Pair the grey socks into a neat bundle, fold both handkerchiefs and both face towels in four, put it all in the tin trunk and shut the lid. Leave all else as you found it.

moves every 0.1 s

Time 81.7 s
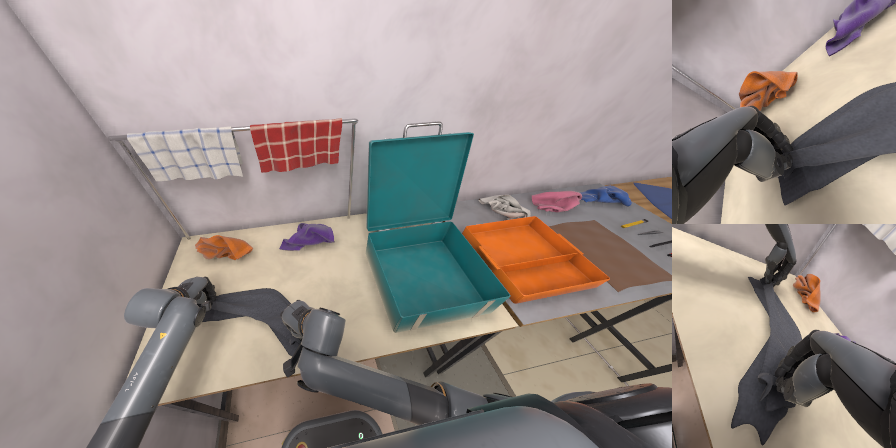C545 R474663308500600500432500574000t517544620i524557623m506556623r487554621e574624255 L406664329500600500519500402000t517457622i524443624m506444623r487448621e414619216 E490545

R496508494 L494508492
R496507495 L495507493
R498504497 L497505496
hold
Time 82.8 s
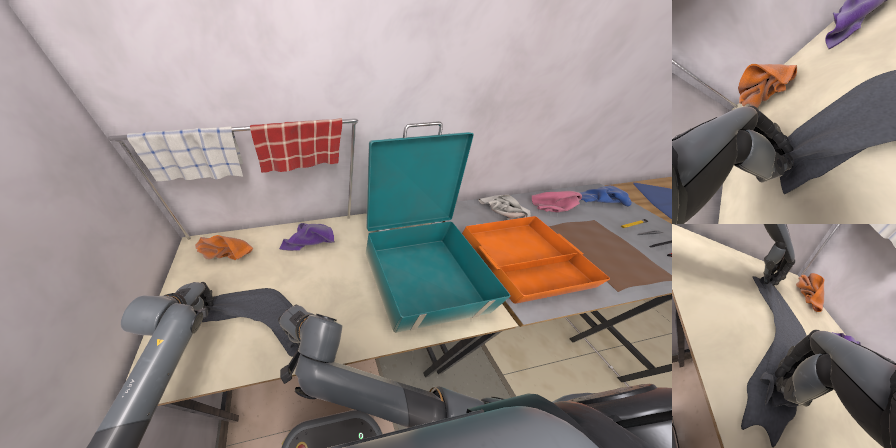C545 R473666306500600500432500574000t517544621i524557623m506556623r487554621e573625254 L404666327500600500519500402001t517460622i524443624m506442624r487443621e414619214 E490545

Rt499490503i500503501m500504502r499506500 Lt500507501
Rt499488502i500506501m500505501r499507500 Lt499505500i500497500m500498500r500498500
Rt500492501m500504500 Li500497500m500497500r500497500
Rm500503500r500503500 Lt500502500
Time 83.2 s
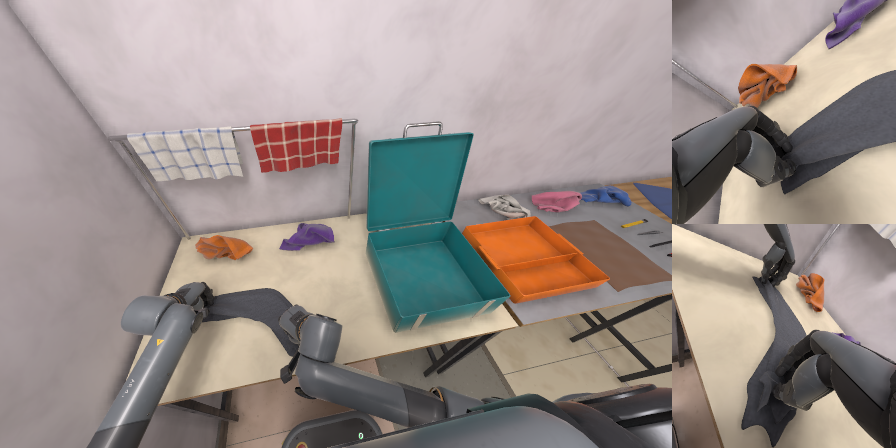C545 R473666306500600500432500574012t517533623i525561624m506561624r486561621e573625254 L404666327500600500519500402013t517468623i525439624m506439625r486439621e414619214 E490545

hold
Rt500497500i500503500m500503500r500503500 Lt500503500i500497500m500497500r500497500
hold
hold
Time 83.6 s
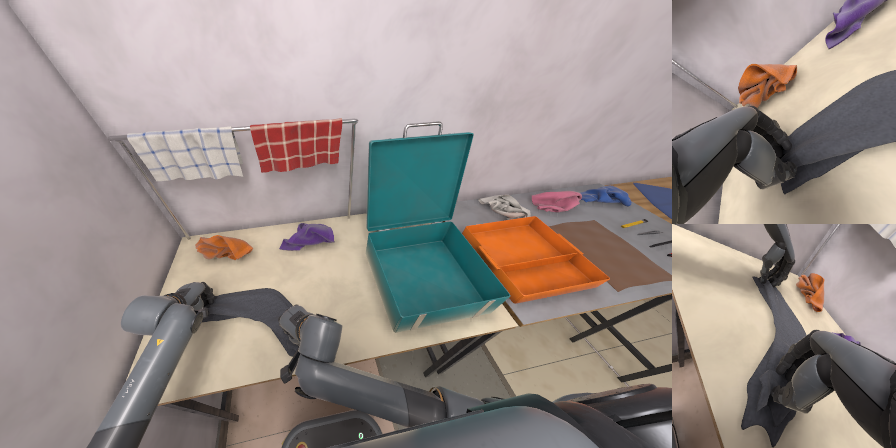C545 R473666306500600500432500574019t517529623i525564624m506564624r486565621e573625254 L404666327500600500519500402019t517471623i525435624m506435625r486435621e414619214 E490545

hold
Rt500497500i500503500m500503500r500503500 Lt500503500i500497500m500497500r500498500
hold
Lr500498500
hold
Rt500497500i500503500m500503500r500503500 Lt500503500i500498500m500497500r500497500
